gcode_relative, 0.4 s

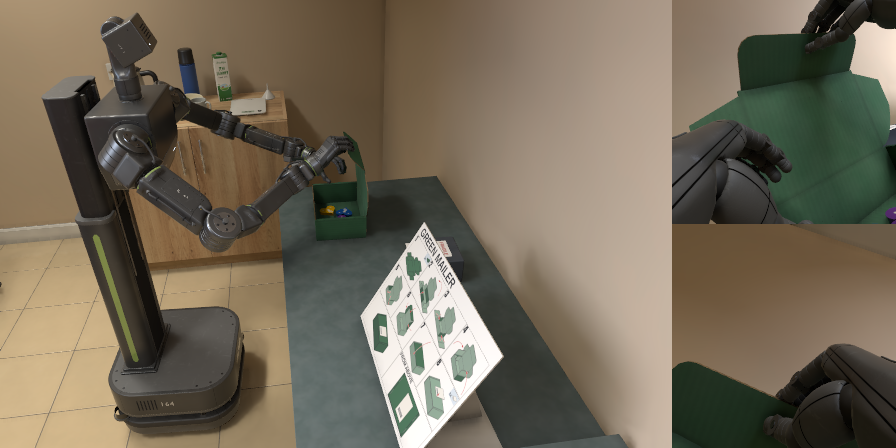R 659 8 1021, 85 47 -22, 24 1 97, 0, tips 14 33 103, 17 45 106, 4 42 104, -11 39 102, -23 42 92. L 619 123 865, 43 -65 -63, -70 20 -68, 43, tips 13 -12 104, 18 -67 105, 3 -67 106, -11 -68 102, -23 -70 92. Base. Camera 546 -1456 1662, 4 85 -53, 100 -6 -3

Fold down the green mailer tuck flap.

T1 G91 G1 X-8.9 Y-0.2 Z-16.1 A0.1 B-6.4 C0.2 S0.0
T1 M100 (thumb) -1.2 -0.7 1.4
T1 M100 (ring) 0.3 -0.9 -0.3
T1 M100 (little) -0.2 2.3 0.1
T2 G91 G1 X-0.2 Y0.3 Z0.1 A0.0 B0.0 C0.0 S55.5
T2 M100 (thumb) 1.0 -1.4 -0.7
